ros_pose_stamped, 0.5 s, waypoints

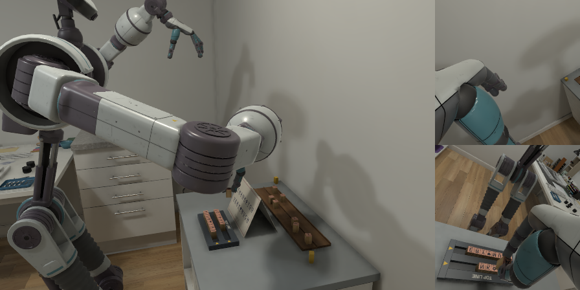R 520 -138 164, -1 2 -100, -95 32 2, 3, tips 21 40 153, 25 73 155, 9 55 79. L 480 463 584, 0 0 -100, -100 0 0, 119, tips 21 14 152, 30 -130 154, 6 -130 154. Base. Camera 278 -1092 619, 20 93 -30, 97 -22 -3
right_pose: {position: {x: 0.5200, y: -0.1376, z: 0.1636}, orientation: {x: -0.581, y: 0.814, z: 0.014, w: 0.002}}
right_gripper: {position: 0.0033}
right_thumb: {thumb_x: 0.0213, thumb_y: 0.0403, thumb_z: 0.1533}
right_index: {index_x: 0.0245, index_y: 0.0731, index_z: 0.1550}
right_middle: {middle_x: 0.0085, middle_y: 0.0550, middle_z: 0.0790}
left_pose: {position: {x: 0.4799, y: 0.4625, z: 0.5835}, orientation: {x: 0.706, y: -0.708, z: 0.002, w: 0.001}}
left_gripper: {position: 0.1190}
left_thumb: {thumb_x: 0.0214, thumb_y: 0.0135, thumb_z: 0.1519}
left_index: {index_x: 0.0299, index_y: -0.1296, index_z: 0.1536}
left_middle: {middle_x: 0.0058, middle_y: -0.1301, middle_z: 0.1545}
base: {forward: 0.0000, left: 0.0000, turn_left: 0.000}

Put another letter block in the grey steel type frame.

right_pose: {position: {x: 0.4943, y: -0.1633, z: 0.0818}, orientation: {x: -0.683, y: 0.730, z: 0.012, w: -0.008}}
right_gripper: {position: 0.0006}
right_thumb: {thumb_x: 0.0243, thumb_y: 0.0523, thumb_z: 0.1503}
right_index: {index_x: 0.0262, index_y: 0.0612, index_z: 0.1510}
right_middle: {middle_x: 0.0085, middle_y: 0.0560, middle_z: 0.0780}
left_pose: {position: {x: 0.4802, y: 0.4623, z: 0.5836}, orientation: {x: 0.707, y: -0.708, z: 0.001, w: 0.001}}
base: {forward: -0.0001, left: -0.0002, turn_left: 0.000}
